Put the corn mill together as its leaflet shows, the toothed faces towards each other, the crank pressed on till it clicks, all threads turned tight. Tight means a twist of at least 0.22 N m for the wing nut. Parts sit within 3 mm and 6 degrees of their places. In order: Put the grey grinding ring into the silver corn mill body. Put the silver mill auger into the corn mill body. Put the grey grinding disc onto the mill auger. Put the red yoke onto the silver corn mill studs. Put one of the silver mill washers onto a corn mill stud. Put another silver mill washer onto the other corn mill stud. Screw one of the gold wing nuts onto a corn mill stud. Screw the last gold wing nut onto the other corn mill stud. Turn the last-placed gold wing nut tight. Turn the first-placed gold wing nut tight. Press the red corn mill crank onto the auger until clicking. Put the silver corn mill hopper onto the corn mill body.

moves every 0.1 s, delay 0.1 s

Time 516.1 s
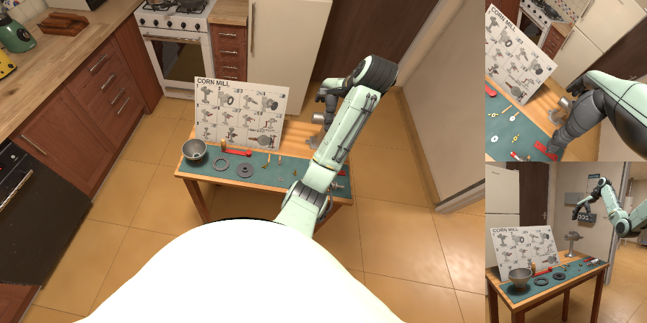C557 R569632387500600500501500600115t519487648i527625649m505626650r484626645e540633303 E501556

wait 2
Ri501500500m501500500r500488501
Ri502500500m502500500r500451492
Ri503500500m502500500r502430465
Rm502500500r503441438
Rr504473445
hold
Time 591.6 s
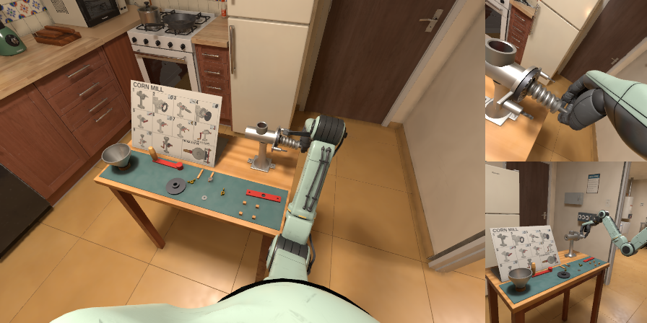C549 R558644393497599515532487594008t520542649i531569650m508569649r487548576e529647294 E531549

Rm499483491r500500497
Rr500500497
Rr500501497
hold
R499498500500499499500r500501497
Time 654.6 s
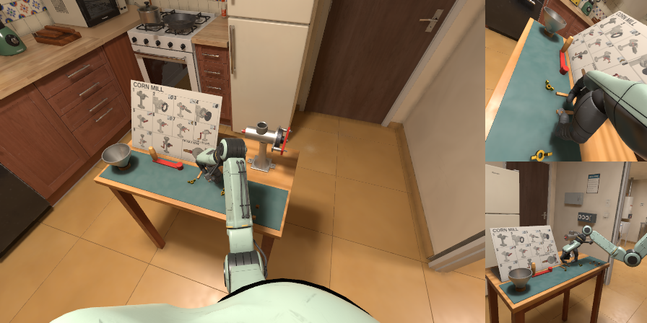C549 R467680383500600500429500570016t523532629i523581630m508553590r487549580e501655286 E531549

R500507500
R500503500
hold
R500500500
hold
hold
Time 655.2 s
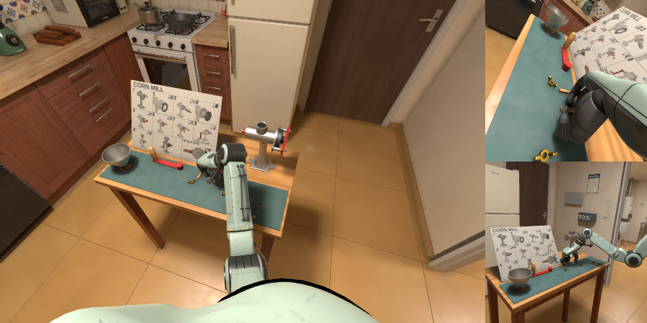C549 R467682383500600500429500570016t523532629i523581630m508553590r487549580e501655285 E531549

Rt500504499i500497500
Rt500505499i500495500
Ri500495500
Ri501495500
Rt500501500i501495500
Rt500502500i501495500
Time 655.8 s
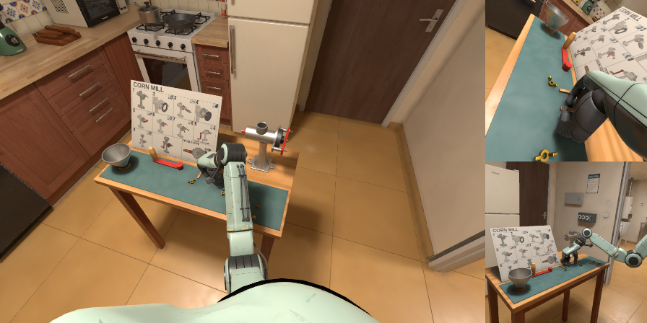C549 R467682383500600500429500570007t523537628i524573631m508553590r487549580e501655285 E531549

Rt499502500i500495500
Rt499503500i500495500
Rt500499500i499500500
Rt501501499i501498498m500500499r500500499
Rt501504498i501496497m500500496r500500496
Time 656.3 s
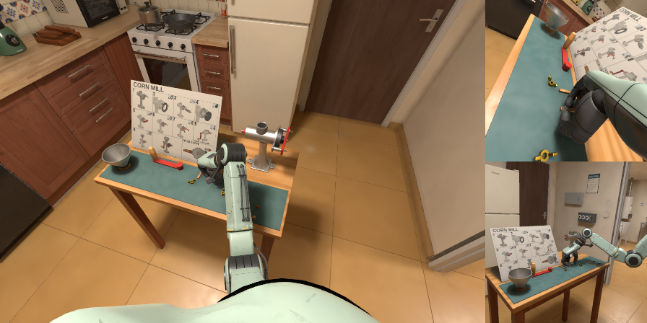C549 R467682383500600500429500570005t522537629i524570631m508553590r487549580e501655285 E531549

Rt500507497i501494497
Rm500500496r500500496
Rm500500496r500500497
Rm500500496r500500497
Rt501506498m500500496r500500497
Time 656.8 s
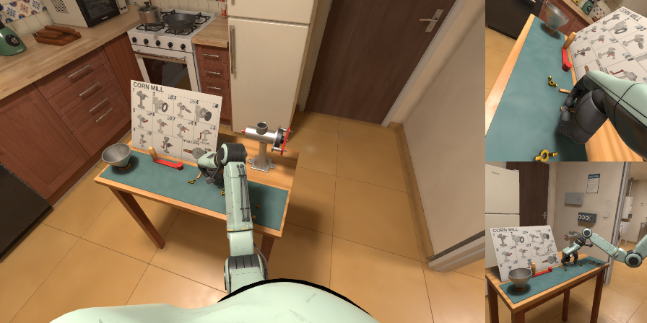C549 R467682383500600500429500570005t522538629i524570630m508553583r487549574e501655285 E531549

Rm500500496r500501497
R500497500
R500493500m500500497r500501497
R500485500t501507497m500501497r500501497
R500476500
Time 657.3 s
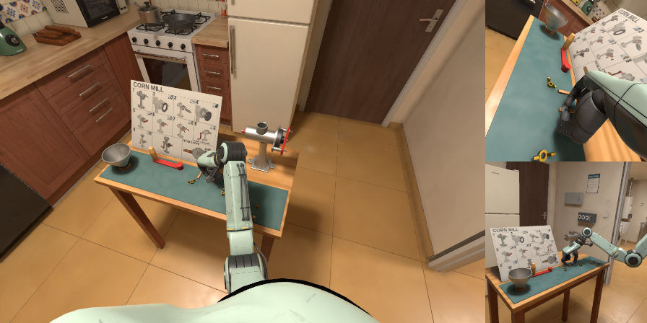C549 R467679383500600500429500570005t522537629i524570630m508553578r487550569e501655286 E531549

R505473497498502502500
R513477493495507506500i501494498m500500499r499501499
R518482491494511508500
R521489489493513509500
R522494488492513510500
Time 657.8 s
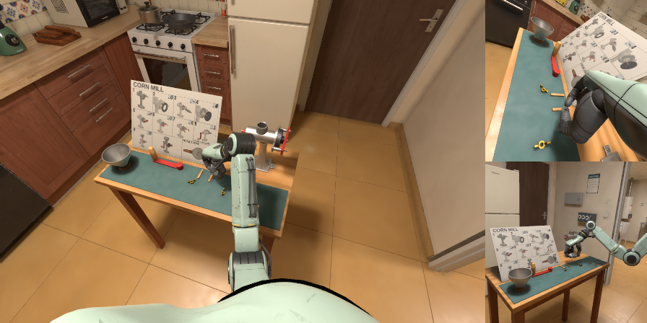C549 R474668379488599493440498580005t522538629i524570631m508554576r486551567e505654287 E531549

R523495488491513510500
R524494488491513510500
R524494488492513511500
R525495488492513511500
R525495489492513510500
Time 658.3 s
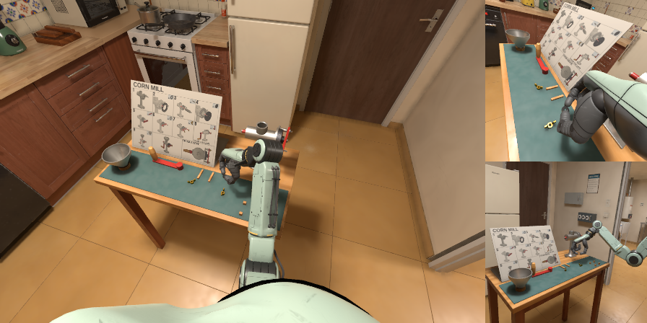C549 R486664372465592484463502593005t522538629i524570631m508554576r486551567e512657281 E531549

R525496489492512510500
R525496490492512511500
R526495491492512511500
R527495491492512510500
R526496491492512511500
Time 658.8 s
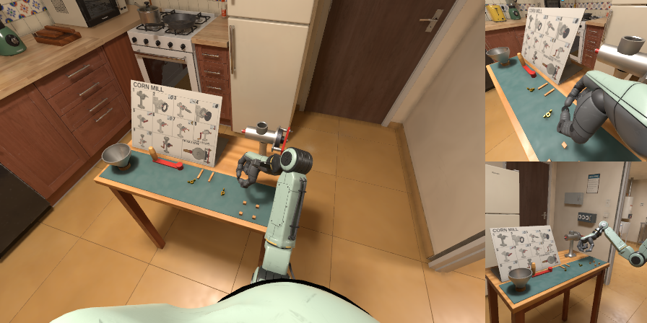C549 R500661366443580483485511598005t522538629i524570631m508554576r486551567e519659276 E531549

R526496492492512511500
R526495493492511511500
R526495494492511511500
R525495496491511511500
R525495497491511512500
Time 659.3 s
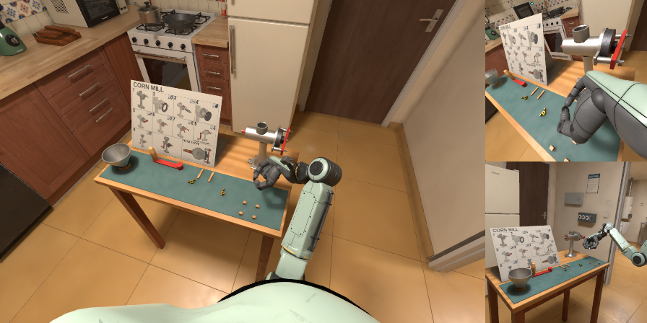C549 R513657363423562487504525597005t522538629i524570631m508554576r486551567e525659273 E531549

R525495498492511512500
R525496500492511512500
R524495502492511512500
R523494503492511512500
R522494505492511512500
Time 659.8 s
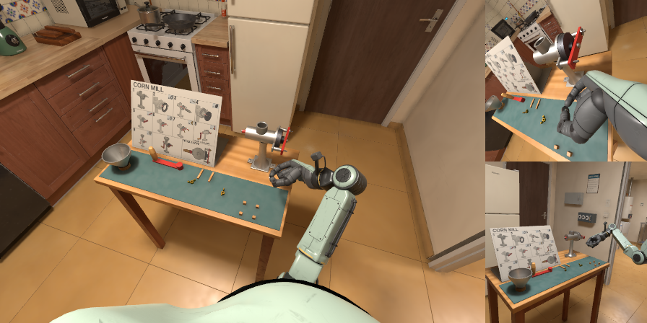C549 R526654363409541497516542589005t522538629i524570631m508554576r486551567e531658272 E531549

R522494507492510512500
R522494509492510512500
R520494511492510513500
R519493514492510513500
R517492516492510513500
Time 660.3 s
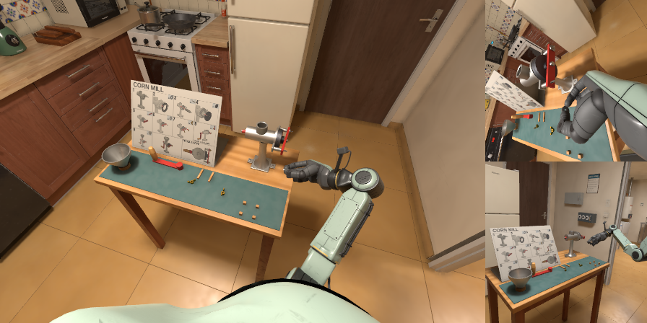C549 R538649370402517511519560577005t522538629i524570631m508554576r486551567e537655275 E531549

R517492519492510513500
R515492521492509513500
R512492521493508511500
R507494518494507509500
R500496513496505507500
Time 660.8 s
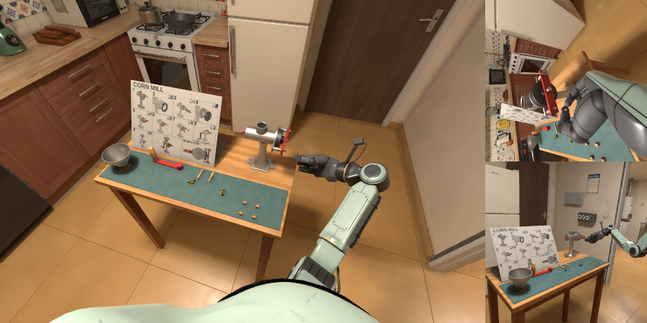C549 R545644381403497525515575565005t522538629i524570631m508554576r486551567e542650281 E531549

R493498508
R492499504
hold
R499500500
hold
